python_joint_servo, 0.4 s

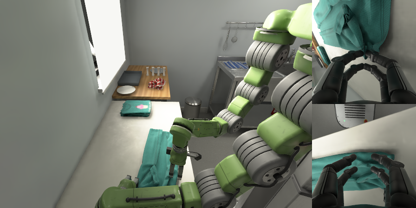R joints -49 3 24 86 121 146 77, 352 115 83, 0 0 -100, -6 100 0, 34, tips 18 -25 147, 18 25 147, -18 25 147, -18 -25 147. L joints 24 20 0 71 83 -124 -65, 528 227 32, 12 -64 -76, 0 77 -64, 0, tips 19 9 144, 18 -7 143, -18 -5 142, -18 5 142. Torso joints 770. Base. Camera 306 552 711, 27 -80 -53, -94 -33 1
right.servo_j([-0.858, 0.045, 0.418, 1.493, 2.112, 2.553, 1.338])
right.gripper.move(0.034)
right.move_thumb(0.018, -0.025, 0.147)
right.move_index(0.018, 0.025, 0.147)
right.move_middle(-0.018, 0.025, 0.147)
right.move_ring(-0.018, -0.025, 0.147)
left.servo_j([0.424, 0.352, 0.006, 1.238, 1.453, -2.171, -1.127])
left.gripper.move(0.000)
left.move_thumb(0.019, 0.009, 0.144)
left.move_index(0.018, -0.007, 0.143)
left.move_middle(-0.018, -0.005, 0.142)
left.move_ring(-0.018, 0.005, 0.142)
torso.move(0.770)
base.move(0.000, 0.000, 0.000)

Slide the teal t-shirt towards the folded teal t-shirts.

right.servo_j([-0.935, 0.189, 0.286, 1.407, 2.228, 2.407, 1.579])
left.servo_j([0.436, 0.362, 0.002, 1.218, 1.480, -2.176, -1.136])
left.move_thumb(0.019, -0.015, 0.130)
left.move_index(0.018, 0.025, 0.123)
left.move_middle(-0.018, 0.025, 0.122)
left.move_ring(-0.018, -0.025, 0.122)
